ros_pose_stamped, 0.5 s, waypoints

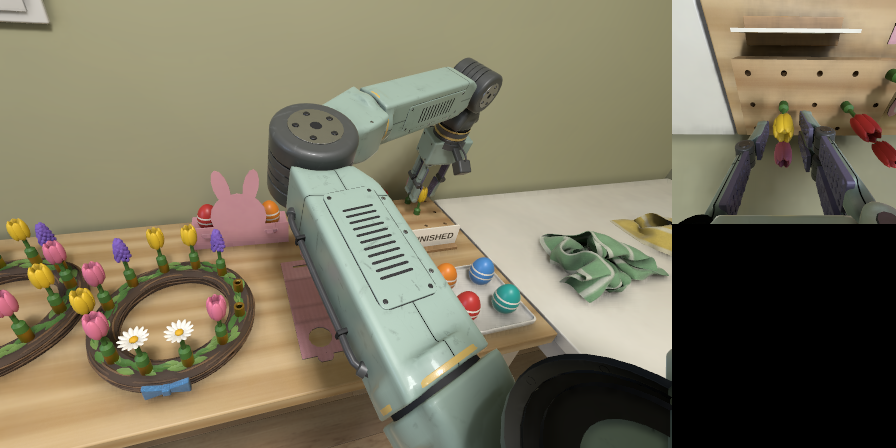R 566 -522 92, 22 -14 -97, 56 83 0, 36. Camera 311 132 455, 49 -66 -58, -77 -64 8
pose: {position: {x: 0.5656, y: -0.5222, z: 0.0922}, orientation: {x: 0.290, y: 0.948, z: -0.037, w: 0.126}}
gripper: {position: 0.0360}

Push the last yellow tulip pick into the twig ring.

pose: {position: {x: 0.5664, y: -0.5223, z: 0.0776}, orientation: {x: 0.290, y: 0.948, z: -0.037, w: 0.126}}
gripper: {position: 0.0210}
